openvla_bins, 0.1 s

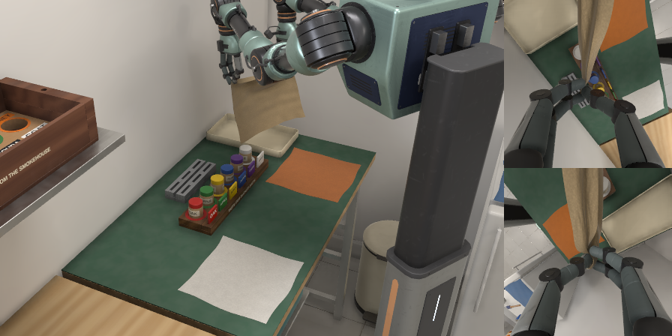R 119 -325 1945, 6 92 40, -56 -30 77, 0, tips 0 -1 144, 12 10 146, -12 13 145. L -53 -271 1845, 10 86 50, 56 37 -74, 0, tips 0 -1 143, 12 -12 145, -12 -11 145. Base. Camera 1106, 2 -84 -54

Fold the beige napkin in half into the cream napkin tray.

128 128 128 128 128 128 0 128 128 128 128 128 128 128 128 128 128 128 128 128 128 128 0 128 128 128 128 128 128 128 128 128 132 129 127
